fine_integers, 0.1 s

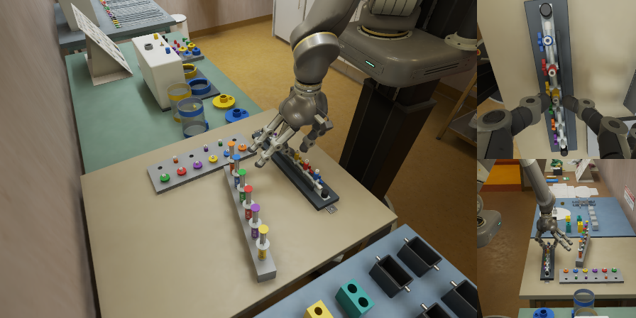R 404 165 91, 0 0 -100, 100 -3 0, 16, tips 0 -21 175, 30 123 158, 0 19 178, -30 121 160. Base. Camera 727 634 599, -22 -68 -70, -94 34 -4
40353,16468,9123,22491,21880,7,1595,0,-2058,17542,3034,12312,15800,0,1867,17806,-3034,12093,16036,0,0,0

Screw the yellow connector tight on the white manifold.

40254,16455,9112,17247,26268,-99,1591,0,-2075,17536,3034,12434,15685,0,1884,17801,-3034,12593,15636,-18,1,0
